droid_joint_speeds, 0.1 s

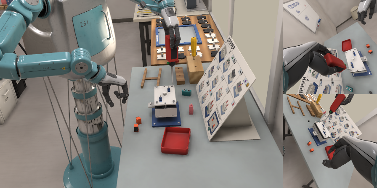R joints 44 68 -56 115 79 -49 -16, 411 -248 993, 0 0 -100, 57 82 0, 17, tips 15 24 124, 15 69 125, 7 44 74. L joints 57 28 -47 114 49 -89 25, 469 74 1107, 0 0 -100, -79 61 0, 36, tips 12 -21 124, 24 -72 126, 7 -73 126. Torso joints 412. Base. Camera 1039 -1012 1599, -49 71 -51, 85 52 -9

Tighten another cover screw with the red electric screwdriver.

[0.00, 0.02, 0.00, 0.02, -0.01, 0.01, 0.01, 0.82, 0.000, 0.000, 0.000, 0.000, 0.000, 0.000, 0.000, 0.000, 0.000, -0.02, 0.00, 0.00, 0.06, -0.10, -0.01, 0.12, 0.77, 0.000, 0.000, 0.000, 0.000, 0.000, 0.000, 0.000, 0.000, 0.000, -0.001, 0.000, 0.000, 0.00]
